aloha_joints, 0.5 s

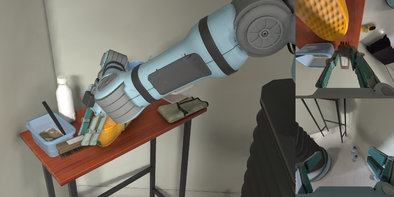R joints 26 31 36 81 -82 72, 420 -306 29, 26 73 -63, 93 -37 -4, 120. L joints 2 53 80 -149 95 -56, 257 586 78, -21 36 -91, -75 -65 -9, 32. Torso joints 367. Camera -495 345 660, 86 7 -51, 9 -100 0
[0.034, 0.931, 1.395, -2.609, 1.662, -0.981, 0.27, 0.455, 0.550, 0.627, 1.420, -1.433, 1.261, 1.00, 0.367]

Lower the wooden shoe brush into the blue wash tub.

[-0.062, 1.109, 1.511, -2.519, 1.765, -1.314, 0.00, 0.455, 0.550, 0.628, 1.420, -1.433, 1.261, 1.00, 0.367]
